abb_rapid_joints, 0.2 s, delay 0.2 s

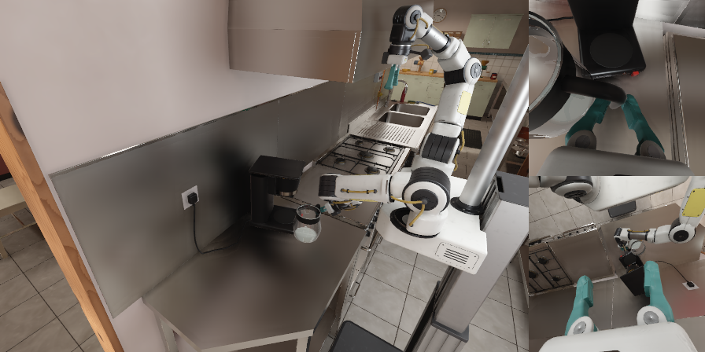R joints 94 33 147 92 161 -115 -131, 259 -108 743, 0 0 -100, 0 100 0, 72. L joints 2 106 56 92 21 -78 114, 445 -94 133, 75 3 -66, -6 -99 -12, 15. Torso joints 982. Camera 79 906 900, 50 -72 -49, -82 -57 1
T_ROB_R: MoveAbsJ [93.7,33.0,146.7,92.0,160.8,-115.2,-131.0], vmax, fine, tool0;
T_ROB_R: g_MoveTo 72.0;
T_ROB_L: MoveAbsJ [2.3,106.1,55.6,91.9,21.4,-78.0,113.7], vmax, fine, tool0;
T_ROB_L: g_MoveTo 14.8;
Set_torso [982.1];

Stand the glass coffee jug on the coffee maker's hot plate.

T_ROB_R: MoveAbsJ [93.8,33.0,146.8,92.1,160.8,-115.2,-130.9], vmax, fine, tool0;
T_ROB_L: MoveAbsJ [0.6,104.6,54.8,91.4,19.9,-72.0,109.4], vmax, fine, tool0;
T_ROB_L: g_MoveTo 0.0;
